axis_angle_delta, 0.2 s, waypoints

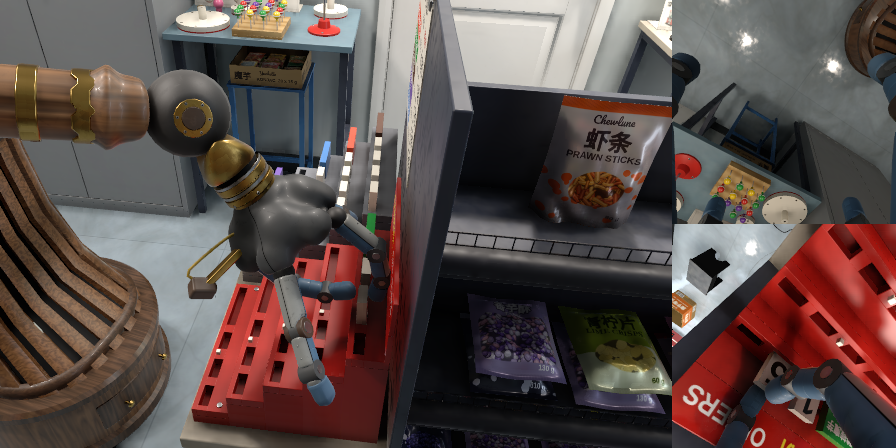R 937 -295 198, 57 11 -82, -19 98 0, 195, tips 0 -142 158, -10 0 160, 0 140 160, -38 -1 179. L 427 613 404, 0 0 -100, 0 -100 0, 195, tips 0 110 179, 110 0 179, 0 -110 179, -110 0 179. Camera 1040 -727 665, -21 75 -62, 96 29 4

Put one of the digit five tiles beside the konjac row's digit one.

right position: -0.6 0.8 2.6; rotation: -0.14 0.98 0.11 0.1; thumb: 0.0 0.0 0.0; index: 0.1 0.0 0.0; middle: 0.0 0.0 0.0; ring: -0.6 0.0 0.0
left position: 0.0 0.0 0.0; rotation: -0.25 -0.97 -0.06 0.1
